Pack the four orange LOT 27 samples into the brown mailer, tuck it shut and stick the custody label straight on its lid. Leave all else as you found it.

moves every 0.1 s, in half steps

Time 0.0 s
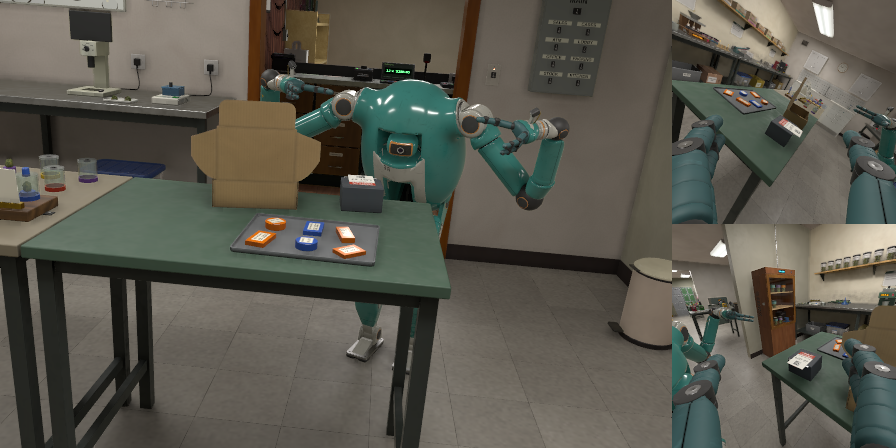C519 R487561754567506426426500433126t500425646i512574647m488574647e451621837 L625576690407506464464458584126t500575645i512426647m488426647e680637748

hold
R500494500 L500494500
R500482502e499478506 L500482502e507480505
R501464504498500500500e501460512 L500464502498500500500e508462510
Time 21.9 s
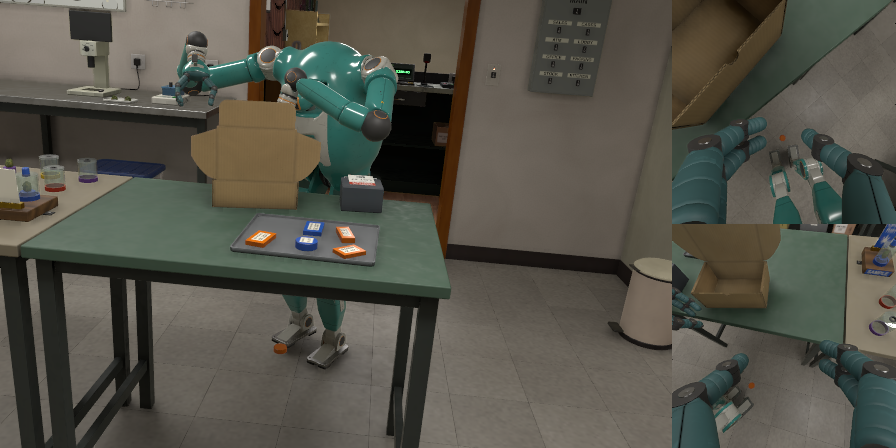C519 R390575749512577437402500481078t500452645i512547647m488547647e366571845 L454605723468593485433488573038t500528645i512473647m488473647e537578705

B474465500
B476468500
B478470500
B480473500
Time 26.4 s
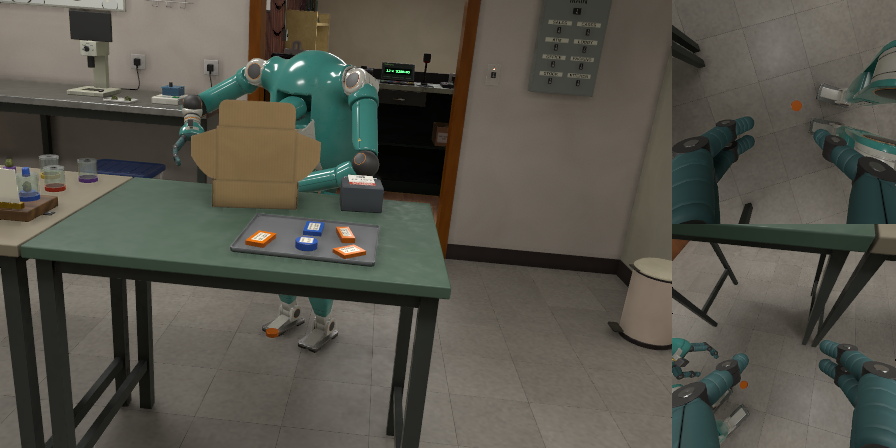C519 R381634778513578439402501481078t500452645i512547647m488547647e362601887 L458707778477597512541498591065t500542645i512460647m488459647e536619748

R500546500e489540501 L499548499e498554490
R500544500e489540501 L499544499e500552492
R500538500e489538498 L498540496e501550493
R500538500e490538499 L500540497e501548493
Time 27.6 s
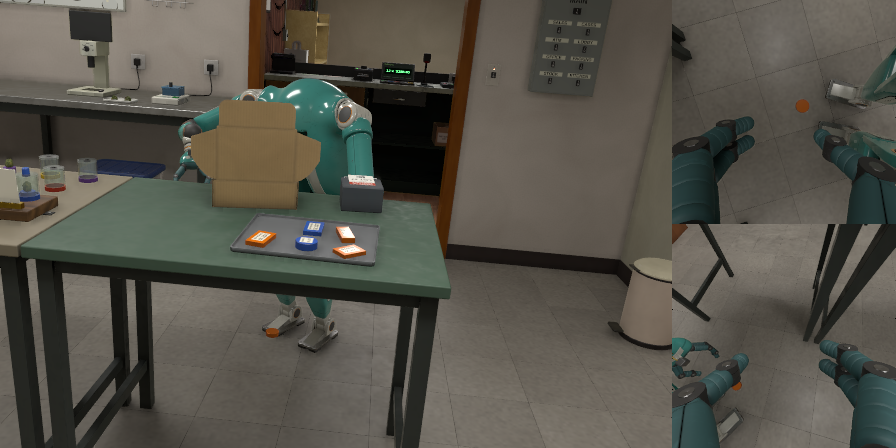C519 R381661778512578438402501481078t500452645i512547647m488547647e357626886 L458734777477597511541499591065t500542645i512460647m488459647e536649745

R501538499e496536502 L499536499e499542499
R500538497e497534500 L499538499e500540497
R499538499e496534502 L499538499e499540499
R500538500e496534502 L500540500e499540499
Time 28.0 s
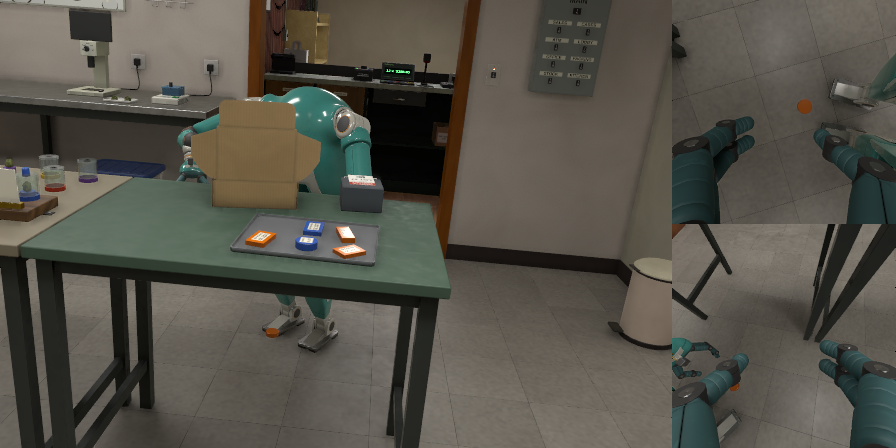C519 R380668778512578438402501481078t500452645i512547647m488547647e356633886 L457741777477597511541499591065t500542645i512460647m488459647e536658744

R500538500e496534502 L500540500e500540497
R500538500499500501500e496536502 L501538499e500540497
R500542500e497538503 L500540497e500542497
R500542500e496538502 L500542500e499544499
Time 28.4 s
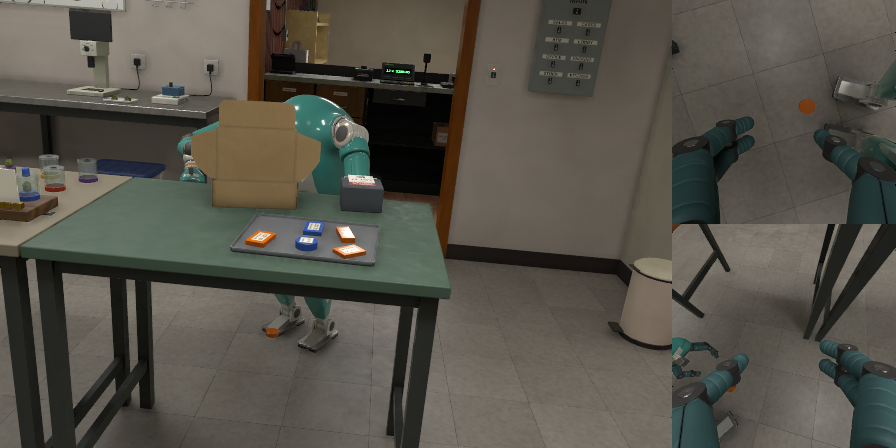C519 R381678778512577438402500481078t500452645i512547647m488547647e356641886 L457751777477597511541499591065t500542645i512460647m488459647e536666744

R499542499e496536499 L500542500e499544499
R500538500e496536499 L500540500e498542496
R500540500e494536500 L500540500e498544496
R500542500e494538500 L500540500e498546496
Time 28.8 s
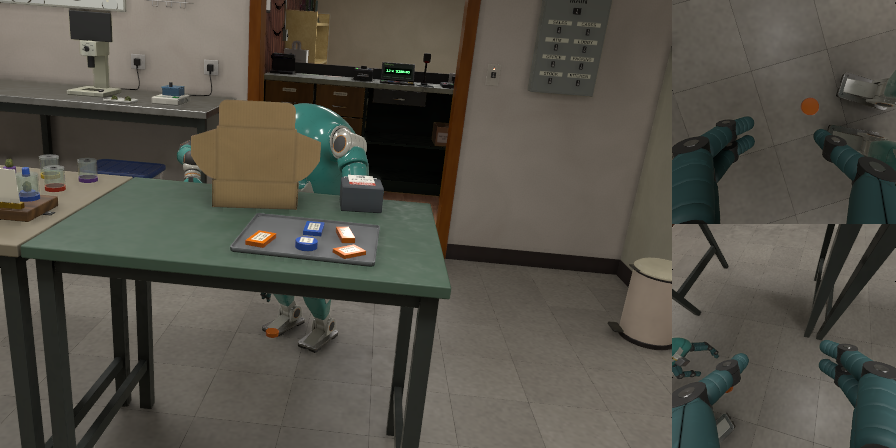C519 R380687778512577438402500481078t500452645i512547647m488547647e355649886 L457760777477597511541499591065t500542645i512460647m488459647e536676743

R499544499e496540499 L500542500e500548497
R500540500e493538499 L499542499e498546496
R500540500e493538499 L500540500e500546494
R500542500e493538499 L499540499e500548494
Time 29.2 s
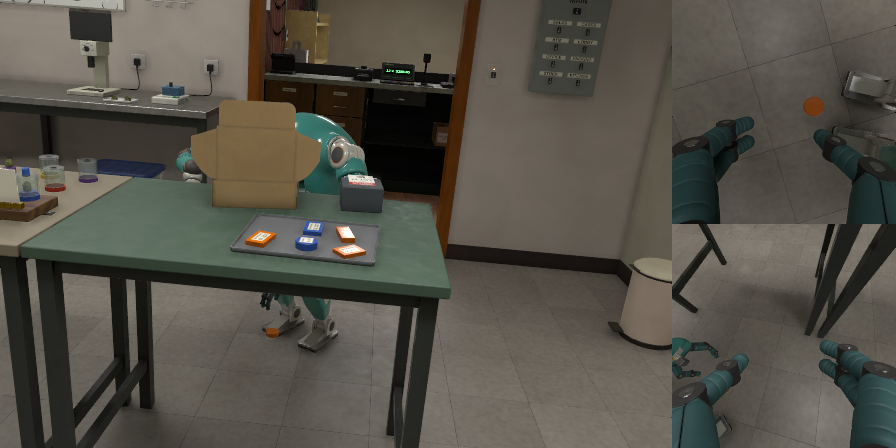C519 R380695778512577438402500481078t500452645i512547647m488547647e353657885 L457768777477597511541499591065t500542645i512460647m488459647e535686742

R500544500e493540499 L499544499e498550496
R500540500e493538499 L499542499e500550494
R500538500e493538499 L500538497e501548493
R500534500e490534499 L500534497e500546492
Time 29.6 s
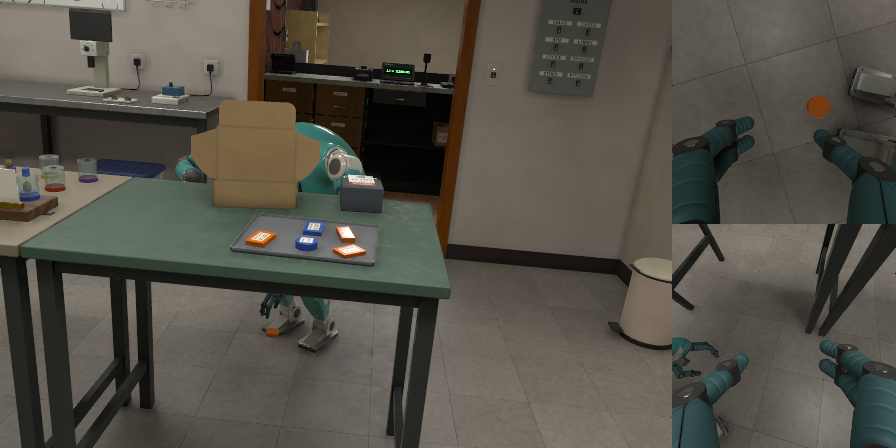C519 R380703778512577438402500481078t500452645i512547647m488547647e352666885 L457776777477597511541499591065t500542645i512460647m488459647e536696741

R500526500499500499500e489530498 L500528500e501544490
R500518500e493522499 L500520500499500501500e501534493
R500512500e496512499 L500512500e500518497
L499504499e497506500
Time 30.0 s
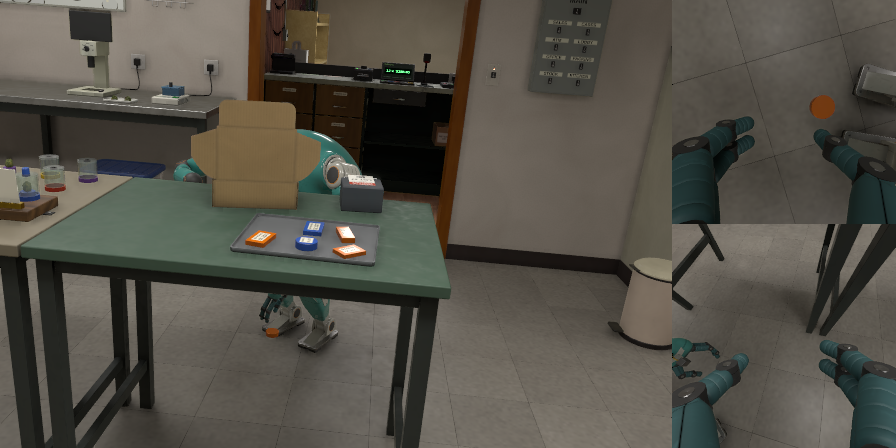C519 R380707777512577437402500481078t500452645i512547647m488547647e350670885 L457781776476596511541500591065t500542645i512460647m488459647e536703739

hold
R500502500
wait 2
L501510514498506496500
L500522530494512492500
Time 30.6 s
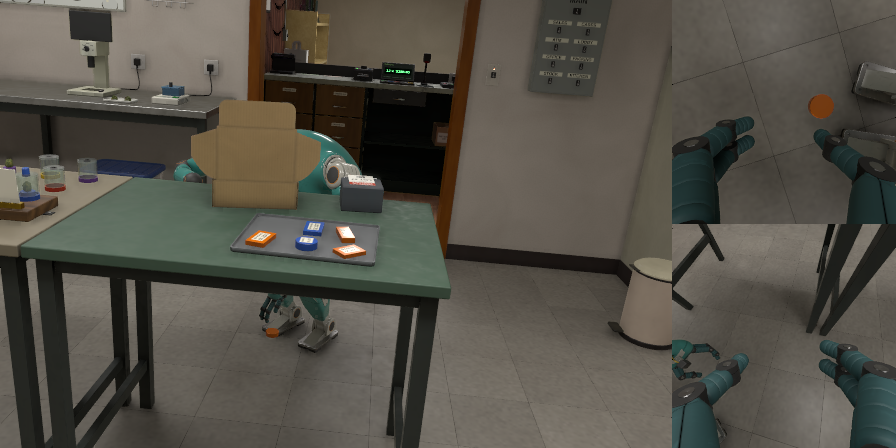C519 R380707778512577437402500481078t500452645i512547647m488547647e350670885 L457782778478597510543500590065t500542645i512460647m488459647e535704739

L497536551491522486500
L497550570488530481500
L497558578486534480500
L498560577486532480500
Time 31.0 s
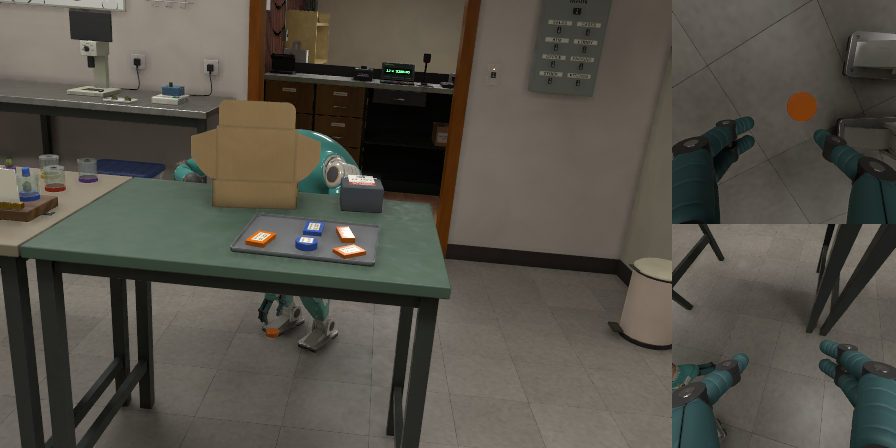C519 R380707778512577437402500481078t500452645i512547647m488547647e350670885 L457793793493600504562501579065t500542645i512460647m488459647e521711748

L498558560488524484500
L499552540494516489500e448514540
L501538520497508495500e465504515
L500524506e480498501
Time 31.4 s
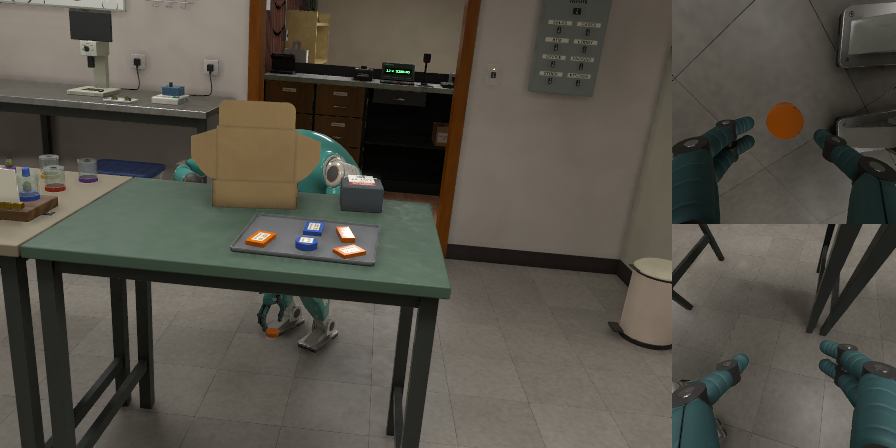C519 R380707777512577437402500481078t500452645i512547647m488547647e350670885 L457802800500600500569500572065t500542645i512460647m488459647e510715756

L500512500e491498498
hold
hold
hold
L501524501
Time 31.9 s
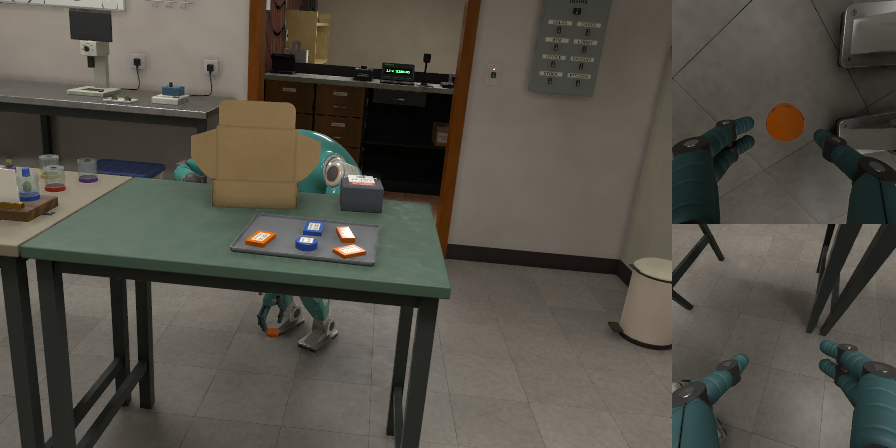C519 R380707778512577437402500481078t500452645i512547647m488547647e350670885 L457804800500600500569500572065t500542645i512460647m488459647e509715756

L503544503
L502542504
L501528501e488502508
L500514500e490498499
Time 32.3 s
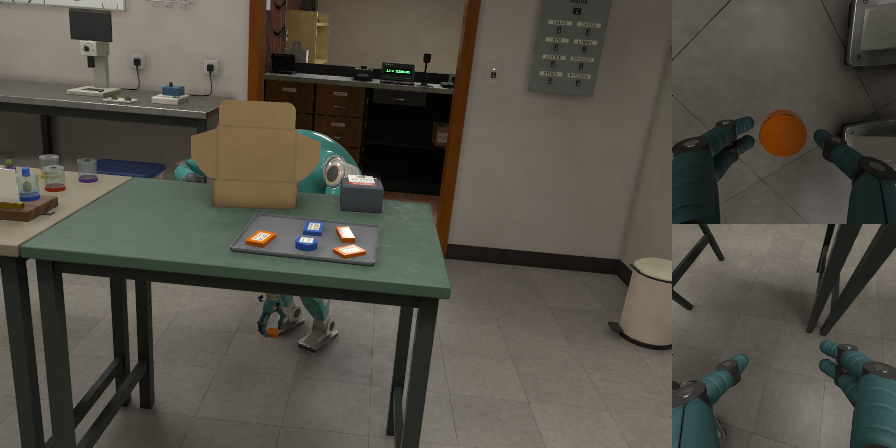C519 R380707778512577437402501481078t500452645i512547647m488547647e350670885 L457812800501600500569500572065t500542645i512460647m488459647e507716759

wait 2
Lt500496500i500504500m500504500
Lt500488500i500512500m500512500
Lt500488500i500512500m500512500
Lt500498500i500501500m500501500
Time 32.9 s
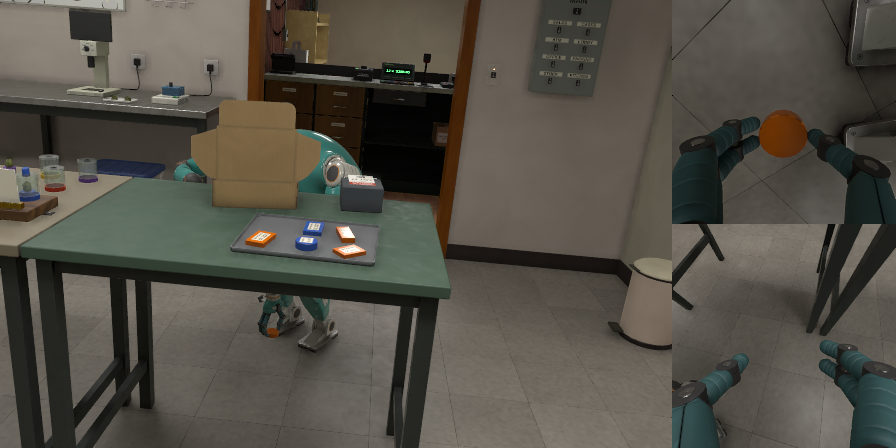C519 R380707778512577437402500481078t500452645i512547647m488547647e350670885 L457812800500600500569500572048t500533646i512468647m488467647e506716759

Lt500496499i500502499m500503499
Lt500492498i500505499m500506499
Lt500490498i500507499m500508499
Lt500490498i500508499m500509499
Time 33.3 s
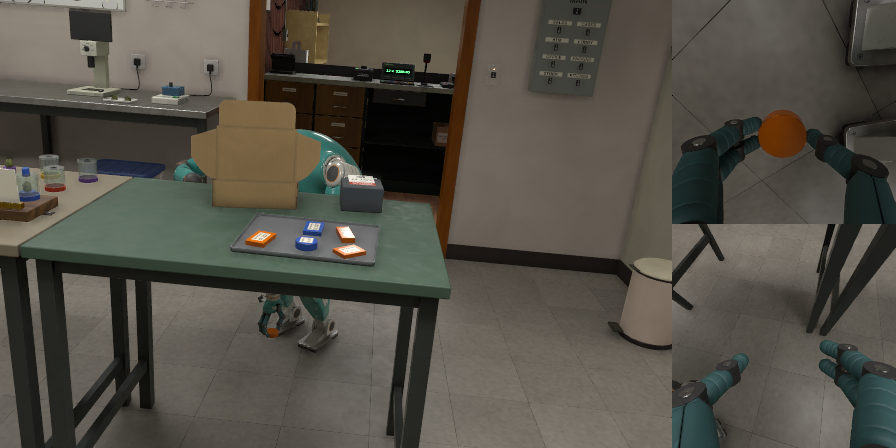C519 R380707778512577437402500481078t500452645i512547647m488547647e350670885 L457812800500600500569500572047t500532645i512468646m488468647e506716759

Lm500509498
Lt500490498i500508499
hold
hold
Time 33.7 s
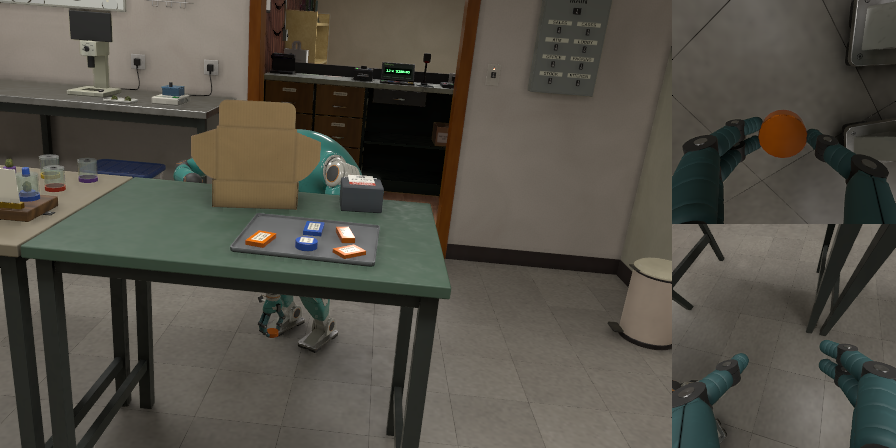C519 R380707778512577437402500481078t500452645i512547647m488547647e350670885 L457812800500600500569500572046t500532645i512469647m488468647e506716759

hold
hold
L499492501
L500484500
L500470497
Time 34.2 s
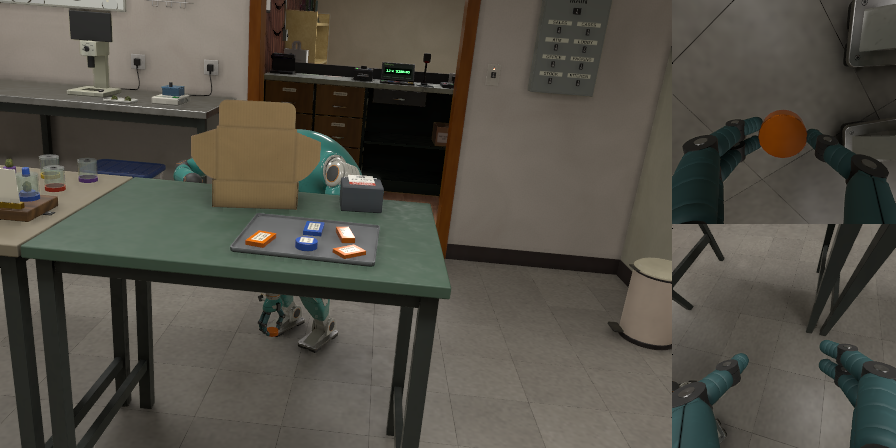C519 R380707778512577437402501481078t500452645i512547647m488547647e350670885 L457811800500600500569500572046t500532645i512469647m488468646e506715758

L501458493501498501500
L502448477503490505500
L503442457503482508500
L505436437506474511500
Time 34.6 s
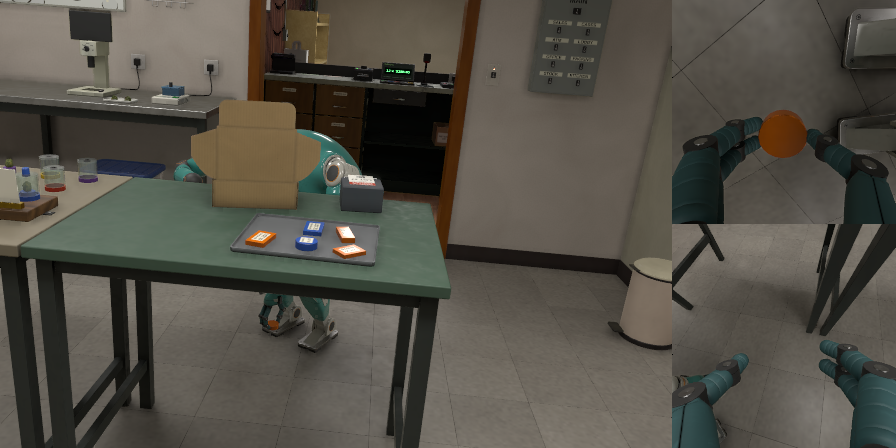C519 R380707778512577437402501481078t500452645i512547647m488547647e350670885 L457801797498600501566501575046t500532645i512469647m488468646e512712750

L506432425509468514500
L506430419508464515500
L506430419508464515500
L506434422509466516500
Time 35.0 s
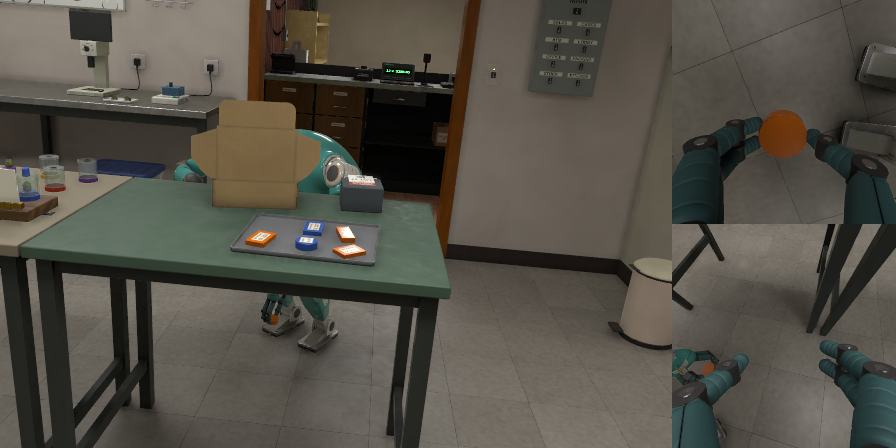C519 R380707777512577437402501481078t500452645i512547647m488547647e350670885 L458786781486599505546502589046t500532645i512469647m488468646e527703737

L504438426508468515500
L504452445506476511500
L502470464505484507500
L502486483
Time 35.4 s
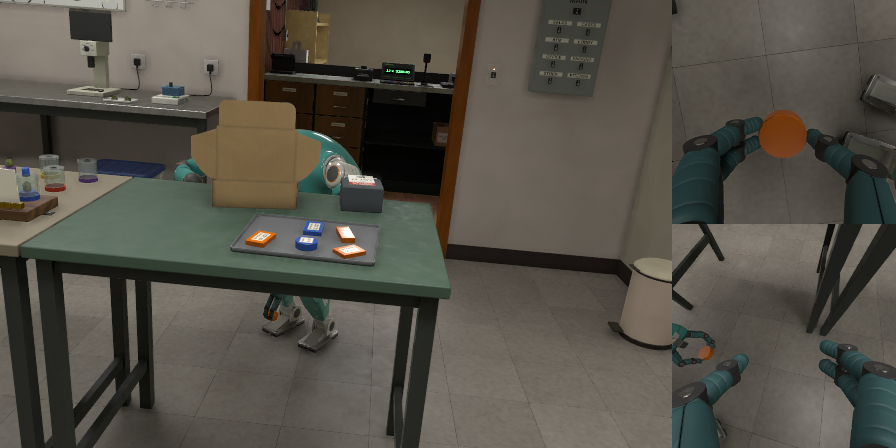C519 R380707778512577437402501481078t500452645i512547647m488547647e350670885 L459774767475597507525500597046t500532645i512469647m488468646e537695730

hold
hold
hold
R500498500 L500500500
R500492500e500492500 L500494500e505496507
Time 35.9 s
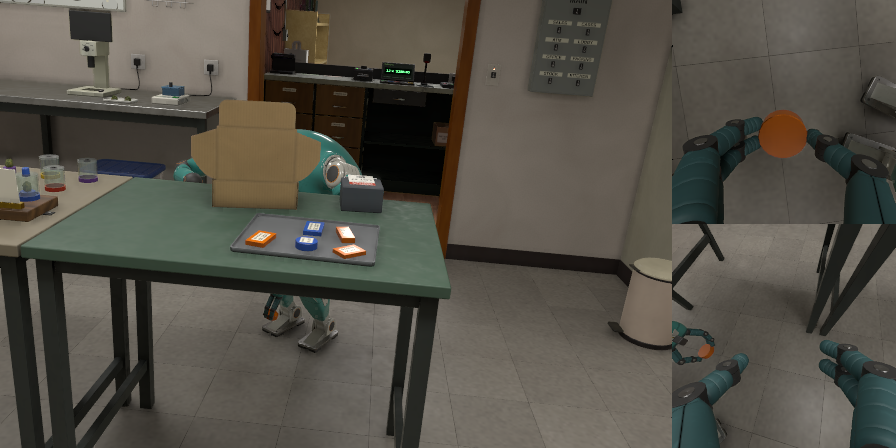C519 R380707778512577437402501481078t500452645i512547647m488547647e350670885 L459773766475597507525500597046t500532645i512469647m488468646e538695730

R500484500499500501500e501482501 L499484499e506488511
R500476500e503474503 L499476499e505478510
R500470500e503468503 L500472500e503468508
R500464500e504462501 L500464500499498501500e503460508
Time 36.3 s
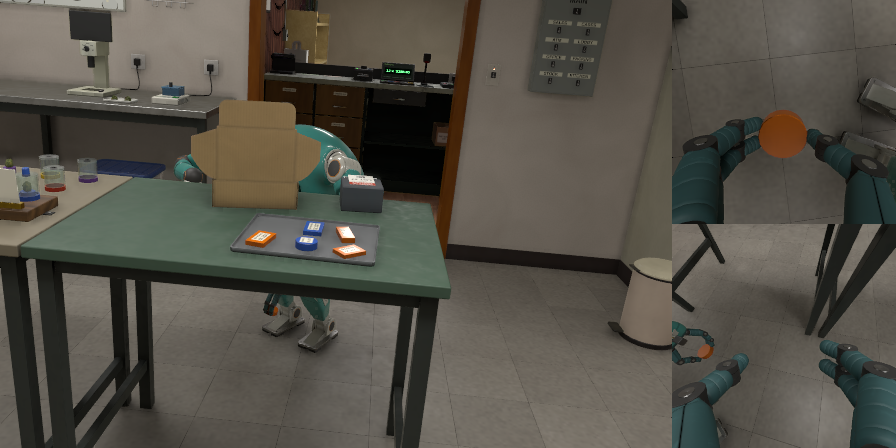C519 R380701777512577437402500481078t500452645i512547647m488547647e350665885 L459767766475597507525500597046t500532645i512469647m488468646e539690732

R500458500e504456501 L500458500e503454508
R500452500e504452501 L500452500e503452508
R500448500e503452500 L500450500e502450507
R500452500e504454501 L499452499e502452507
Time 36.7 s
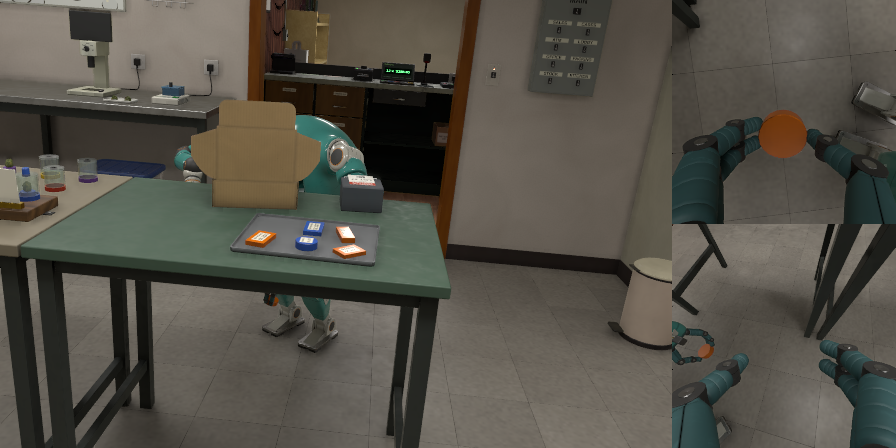C519 R380692777512577437402500481078t500452645i512547647m488547647e351655885 L459758766474596506524501597046t500532645i512469647m488468646e540680734

R500456500e504456501 L500456500e502452507
R500458500e504456501 L500458500e502454507
R500460500e504458501 L501460499e500454506
R500458500e504458501 L500458500e500456506
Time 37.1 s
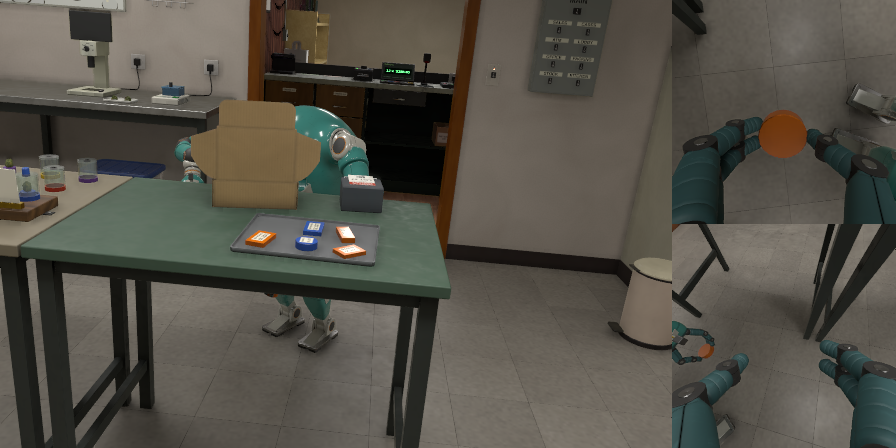C519 R380681777512577437402500481078t500452645i512547647m488547647e352645886 L459747765474596506524501597046t500532645i512469647m488468646e540670735

R500460500e504460501 L500460500e500456506
R500460500e504460501 L500460500e500456506
R500458500e503458500 L500458500e502456504
R500458500e503458500 L500458500e500458503
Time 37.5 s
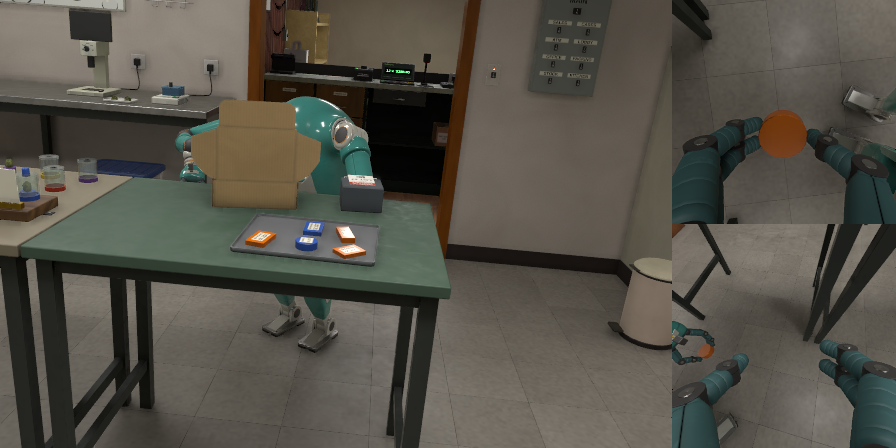C519 R380672777512577437402500481078t500452645i512547647m488547647e353637886 L459738765474596506524501597046t500532645i512469647m488468646e540660736

R500462500e503460500 L500460500e500460503
R499462499e503462500 L500462500e500460503
R499460499e503462500 L500462500e500460503
R500460500e503460500 L500460500e500460503
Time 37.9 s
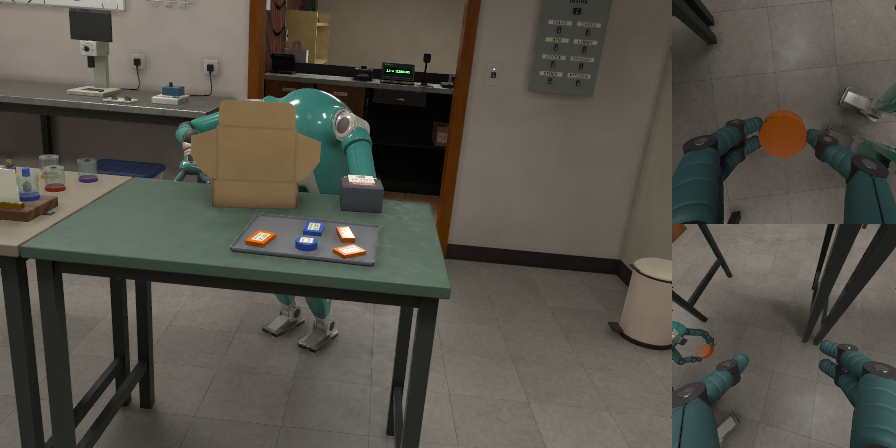C519 R380664777512577437402500482078t500452645i512547647m488547647e353628886 L459730765474596506524501597046t500532645i512469647m488468646e540651737

R500460500e501460501 L500460500e500460503
R501460499e503460500 L499460499e500460503
R501458499e501458499 L499458499e500458503
R500458500499500501500e501458501 L499458499e499456501
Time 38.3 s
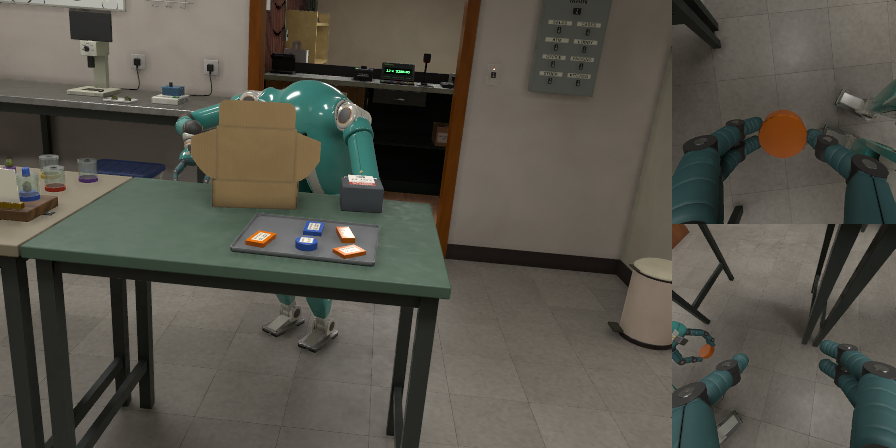C519 R380654777512576437402500481078t500452645i512547647m488547647e353619886 L458721765474596506524501597046t500532645i512469647m488468646e540642737

R499460501e503460503 L500460500e500456503
R500458500e503458500 L500458500e500456503
R500454500e501456499 L501454499e501454501
R500456500e503458500 L500458500e500456503
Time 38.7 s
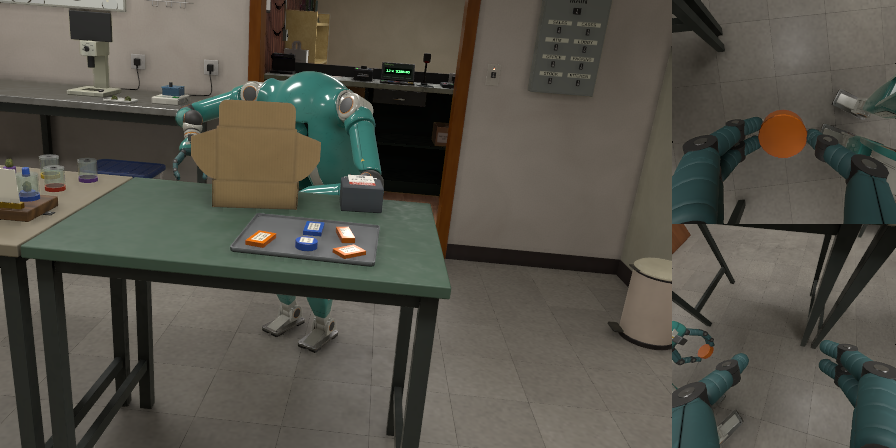C519 R380645777511576436402499481078t500452645i512547647m488547647e354610886 L458712765474596506524501597046t500532645i512469647m488468646e540633738

R500460500e503458500 L500460500e499454504
R499458499e503456500 L499458499e499452504
R499454499e503454500 L499454499e499450504
R500456500e504456501 L499456499499500501500e500450506
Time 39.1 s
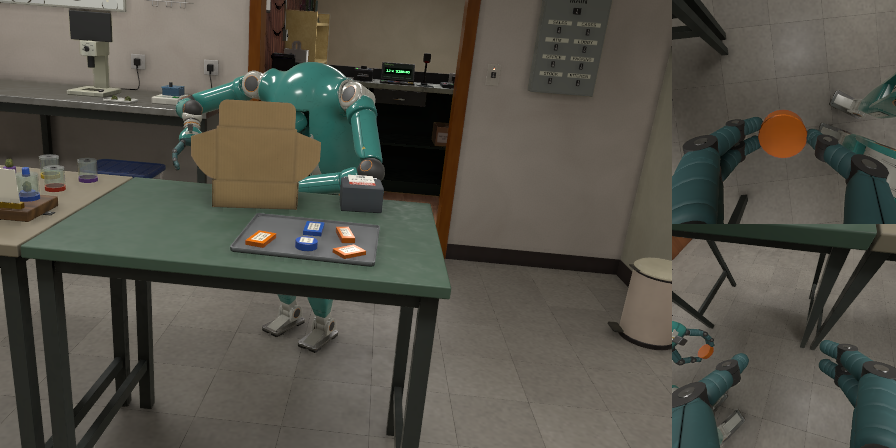C519 R380637777511576436402499482078t500452645i512547647m488547647e354601886 L458704765474596506524501597046t500532645i512469647m488468646e540623738

R501458501e506456503 L499456499e499450507
R500458500e509456502 L500458500e499450510
R500456500e509454502 L500456500e499446510
R500456500e510454504 L500458500e498446511
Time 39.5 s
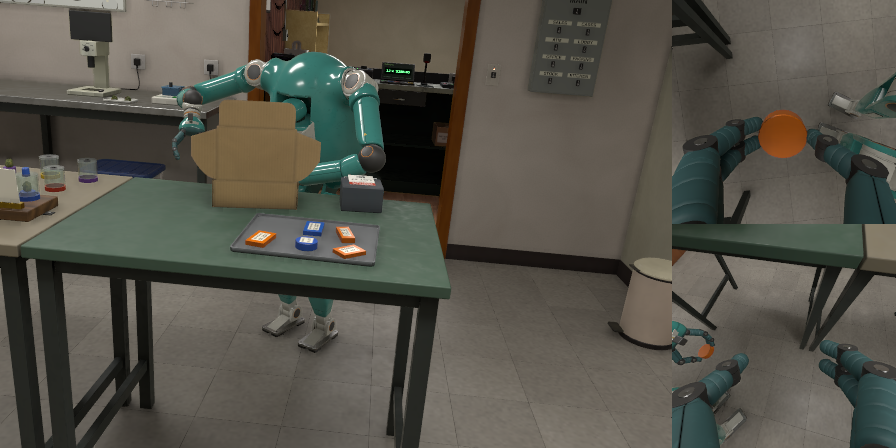C519 R380626777511576436402499481078t500452645i512547647m488547647e356591886 L458693764473596505524502597046t500532645i512469647m488468646e540611740

R501460501e510454504 L501460501e496446513
R501466501e513458504 L503466503e498448517
R501476501e517462505 L502472504501500499500e495452520
R501484501e514472502 L503482505e497462519
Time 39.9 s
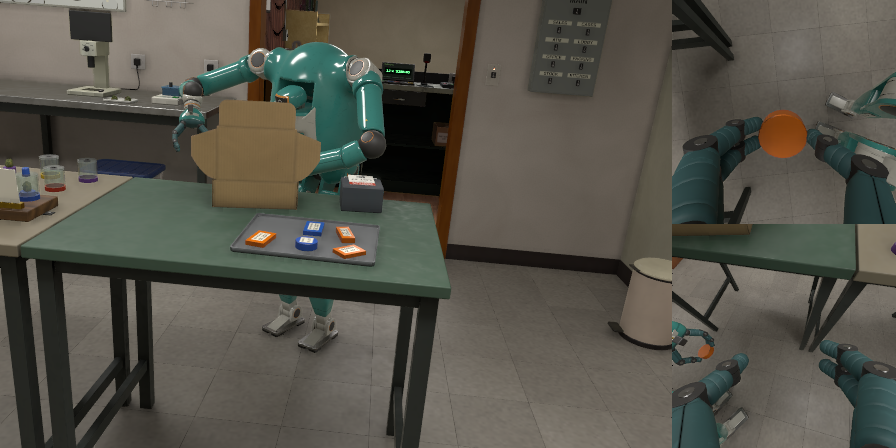C519 R380620777511576436402499482078t500452645i512547647m488547647e359582887 L458686765474596505524501597046t500532645i512469647m488468646e540600744

R501494501503500500500e508482500 L504490504e498478511
R501502501e501492499 L505500507501500499500e500494506
R500500500 L501500501501500499500
R499498499500500500500
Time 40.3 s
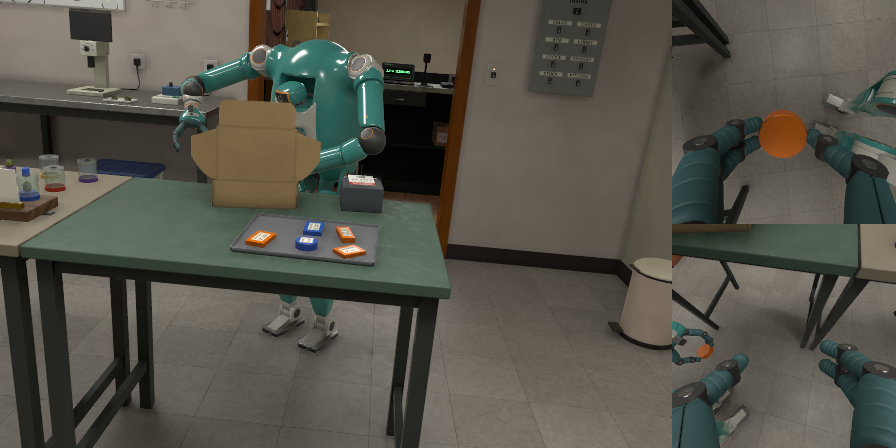C519 R381621778512577437402500482078t500452645i512547647m488547647e360580887 L459686766475597507524499597046t500532645i512469647m488468646e539598746

hold
hold
R500494500 L499494499
R500486500 L497480497500498503500
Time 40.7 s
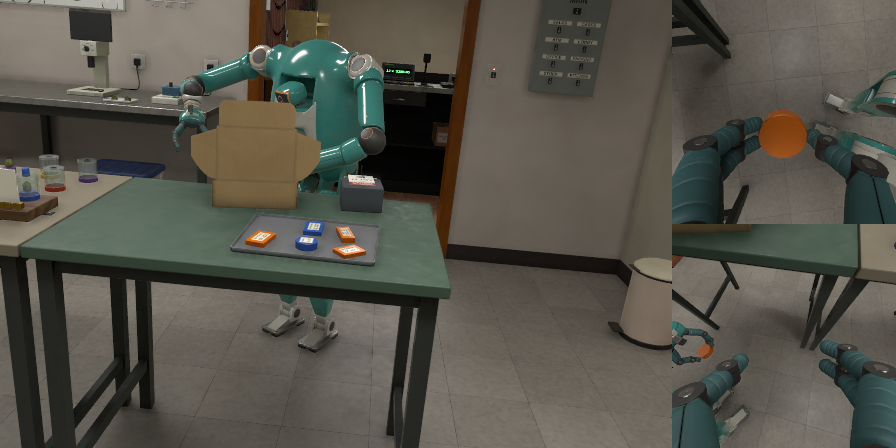C519 R380620778512577437402500482078t500452645i512547647m488547647e360580887 L459685766475597507524500597046t500532645i512469647m488468646e539598745

R500478500 L494460492500494506500
R500464500 L489430488499488507500
R500452500 L484404485500486508500
R499442501 L482388484501482511500
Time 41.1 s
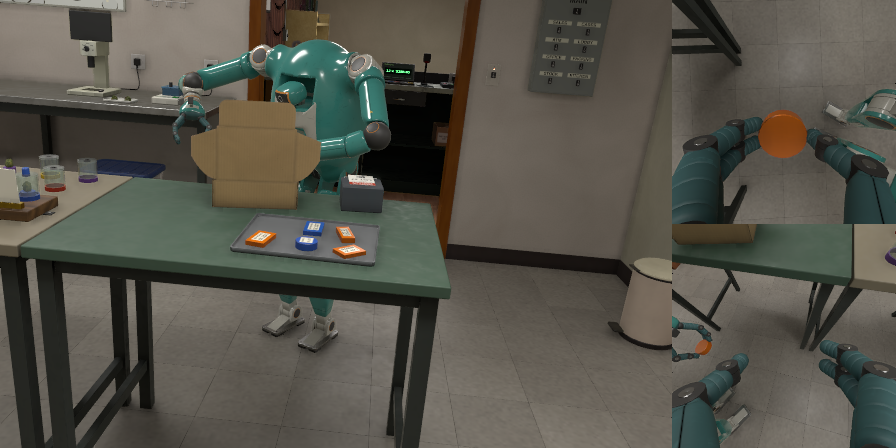C519 R380612778512577437402500482078t500452645i512547647m488547647e359576887 L456669764469595504515501599046t500532645i512469647m488468646e543593742

R499442501 L482384484501480511500
R500442500 L482382484501480511500
R500440500 L482382484501480511500
R500440500 L479384484499478513500
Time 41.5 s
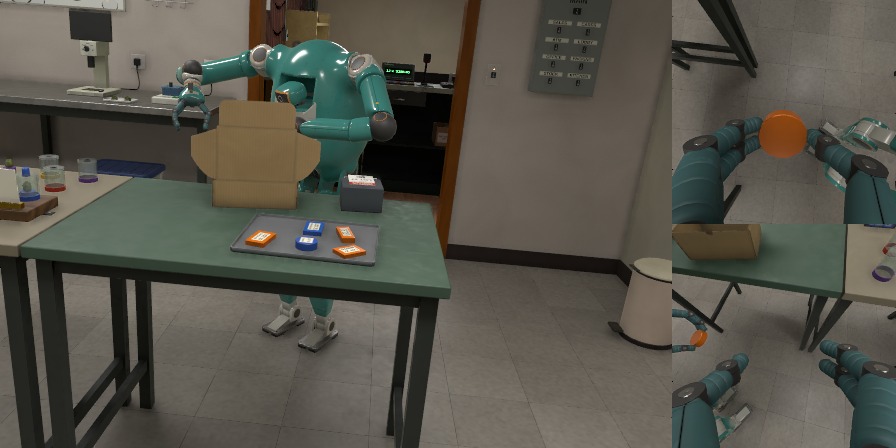C519 R380599778512577437402500482078t500452645i512547647m488547647e356570886 L453644760460592499500501600046t500532645i512469647m488468646e546584738

R499440499 L479384484499478510500
R499442499 L481384483499480510500
R500442500 L481384483501480511500
R500442500 L484384488499478513500
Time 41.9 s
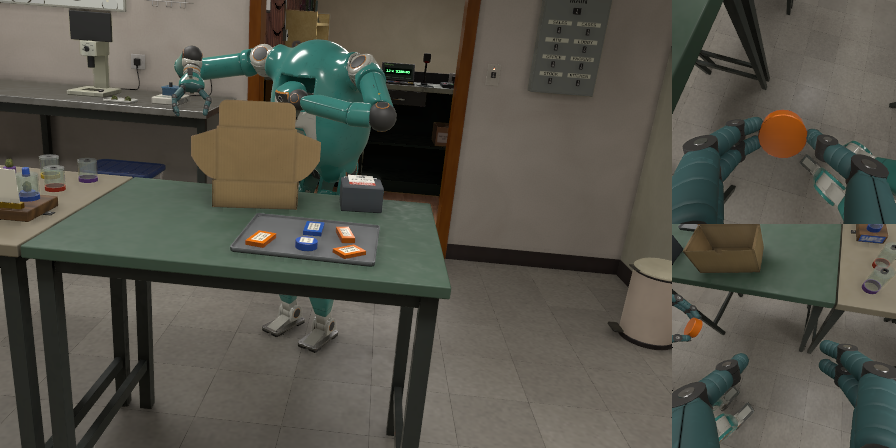C519 R380587778512577437402500481078t500452645i512547647m488547647e355564884 L448619757453588492484500599046t500532645i512469647m488468646e545575733

R500442500 L488384492496476513500
R500446500 L493388493496476513500
R500452500 L494398495496478513500
R497466500 L497426497496484510500
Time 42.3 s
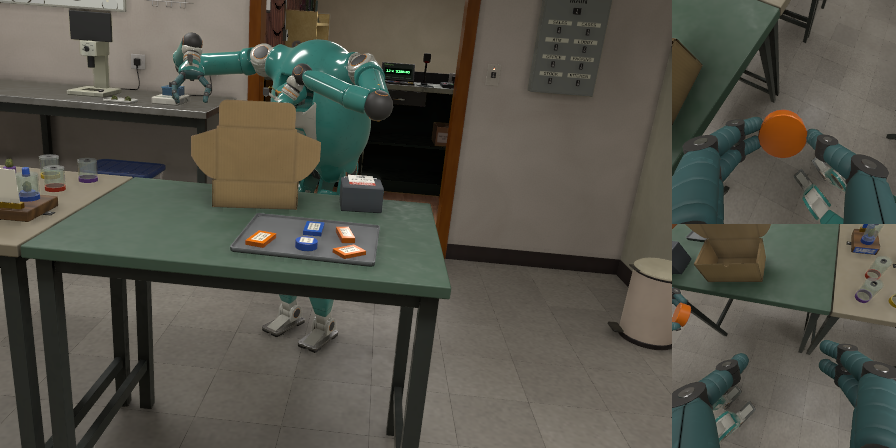C519 R381576778512577437402500481078t500452645i512547647m488547647e353558881 L447596756447583481467500595046t500532645i512469647m488468646e541566730

R499480499 L496454499497490506500
R500492500 L497478500
hold
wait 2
B501501500
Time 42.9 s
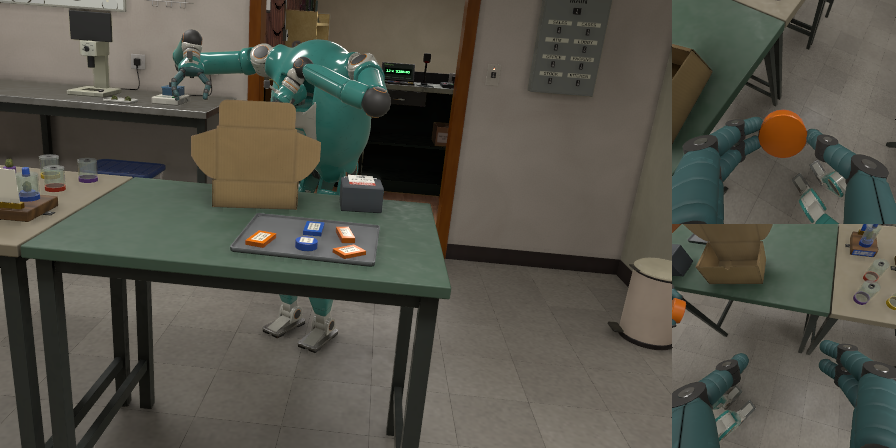C519 R380574778512577437402500481078t500452645i512547647m488547647e353557881 L446591756446582480465500594046t500532645i512469647m488468646e539564729

B504505500
B507509500
L501502496 B511514500
B515519500
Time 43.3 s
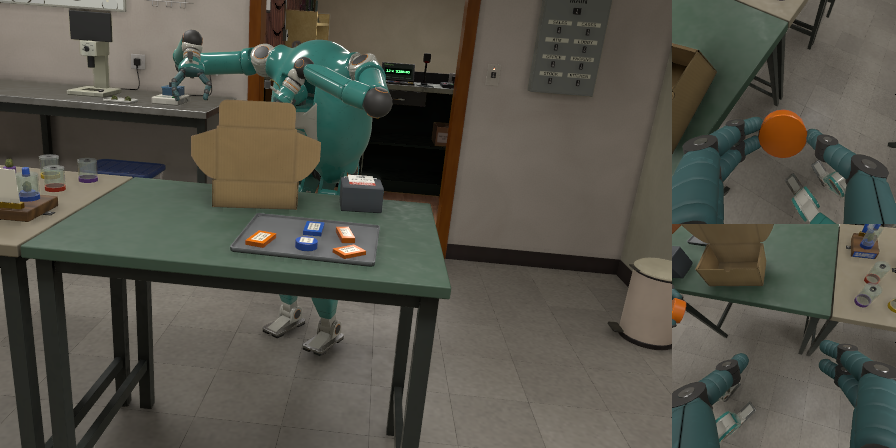C519 R382574774512577437402500481078t500452645i512547647m488547647e354557876 L448591751446582479465500594046t500532645i512469647m488468646e540564725

B519523499
B522527499
B524530499
Li500508498m500507499 B526532500
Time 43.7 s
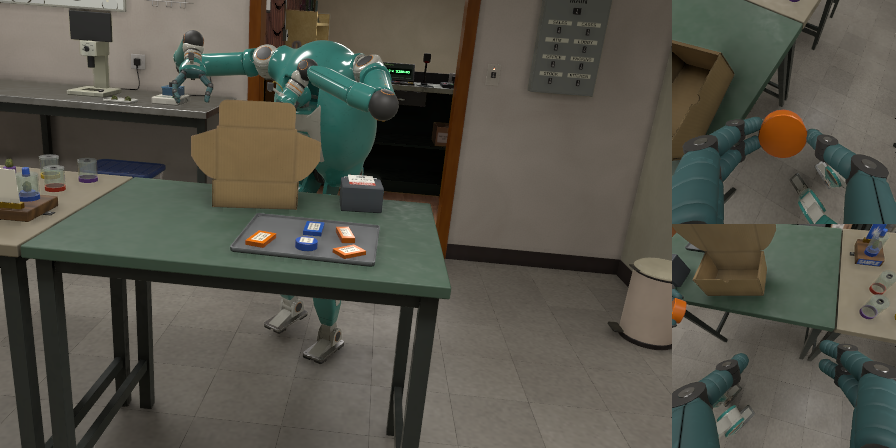C519 R385574762512577437402500482078t500452645i512547647m488547647e359557863 L451592740446582480465500594046t500532645i512469647m488468646e544564711

B528534500
B530536499
B531538499
B531538499
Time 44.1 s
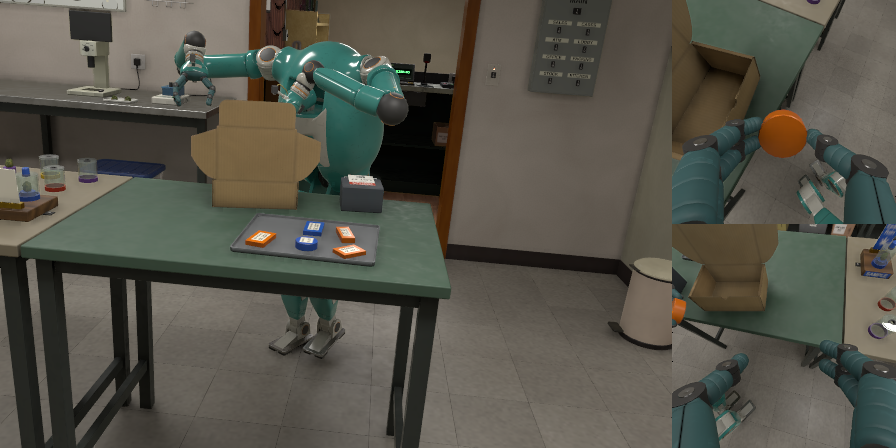C519 R391574741512577437402500482078t500452645i512547647m488547647e364557844 L457592719446582480465500594046t500532645i512469646m488468647e550564692

B530538499
B529536499
B528535500
B527533500
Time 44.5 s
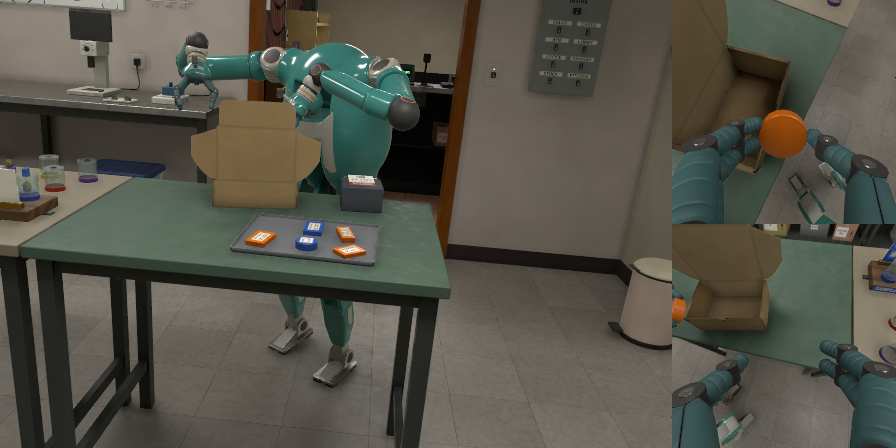C519 R396574724512577437402500482078t500452645i512547647m488547647e370557825 L462592701446582480465500594046t500532645i512469646m488468647e555564672

B525530499
B522526499
B518523500
B515519500
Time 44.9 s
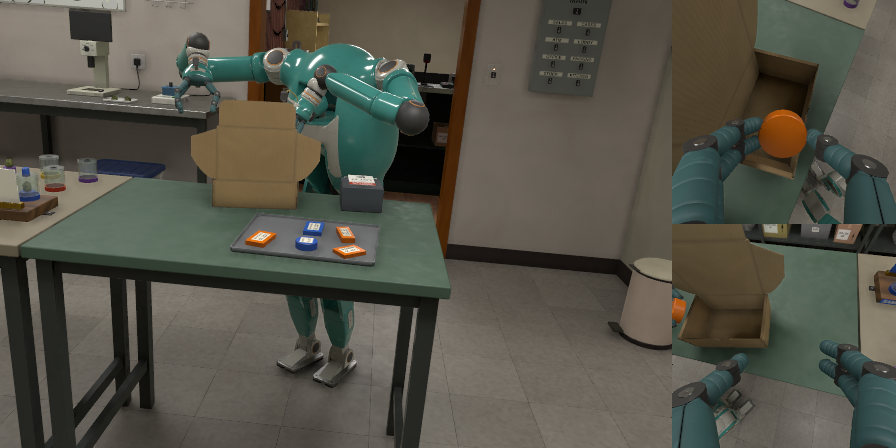C519 R401574707512577437402500482078t500452645i512547647m488547647e375557810 L467592684446582480465500594046t500532645i512469646m488468647e559564658

B512515500
B508510500
B504505500
hold
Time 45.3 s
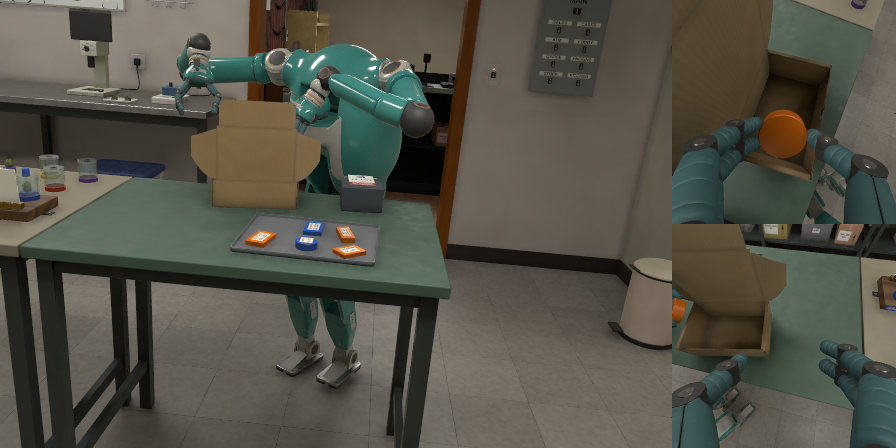C519 R403574701511577437402500482078t500452645i512547647m488547647e376557805 L469592678446582480465500594046t500532645i512469646m488468647e561564652

hold
hold
hold
L499504499
